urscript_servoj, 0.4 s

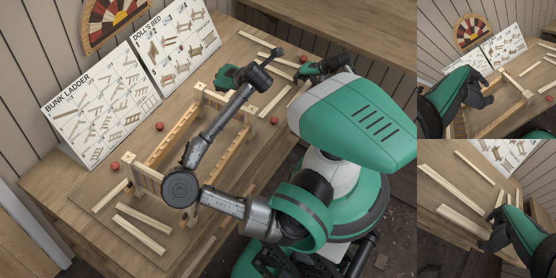R joints -26 31 51 121 60 -77 -18, 324 -499 47, 0 0 -100, 100 0 0, 34, tips 15 13 124, 15 80 126, 6 43 74, -10 40 66, -22 39 59. L joints 110 26 -58 116 78 -101 82, 385 -33 414, 5 -24 -97, -99 14 -8, 13, tips 15 -27 125, 15 -67 125, 7 -44 74, -10 -40 66, -21 -39 60. Torso joints 250. Base. Camera -37 678 1320, 34 -47 -82, -81 -58 0
servoj([-0.4469, 0.5412, 0.8902, 2.1134, 1.0447, -1.3408, -0.3210]) # right
rq_move(166) # right
set_thumb([0.015, 0.013, 0.124]) # right
set_index([0.015, 0.080, 0.126]) # right
set_middle([0.006, 0.043, 0.074]) # right
set_ring([-0.010, 0.040, 0.066]) # right
set_little([-0.022, 0.039, 0.059]) # right
servoj([1.9284, 0.4599, -1.0056, 2.0281, 1.3565, -1.7667, 1.4320]) # left
rq_move(219) # left
set_thumb([0.015, -0.027, 0.125]) # left
set_index([0.015, -0.067, 0.125]) # left
set_middle([0.007, -0.044, 0.074]) # left
set_ring([-0.010, -0.040, 0.066]) # left
set_little([-0.021, -0.039, 0.060]) # left
set_torso([0.250])
set_base([0.000, 0.000, 0.0000])

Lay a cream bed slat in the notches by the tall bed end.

servoj([-0.4477, 0.5236, 0.8608, 2.0778, 1.0289, -1.2981, -0.3542]) # right
rq_move(193) # right
set_thumb([0.015, 0.020, 0.124]) # right
set_index([0.015, 0.071, 0.126]) # right
set_middle([0.006, 0.044, 0.074]) # right
set_little([-0.021, 0.039, 0.058]) # right
set_little([-0.021, -0.039, 0.059]) # left
set_base([0.000, 0.000, 0.0004])
